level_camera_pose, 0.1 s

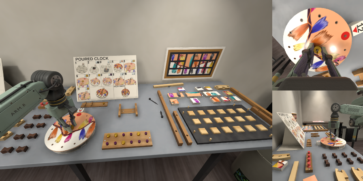R -313 436 352, 0 100 0, 41 0 91, 22. Base. Camera 1362, 0 55 83, 100 0 0
R422609338500600500541500591022 B500500500

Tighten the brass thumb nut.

R422609338500600500579500562000
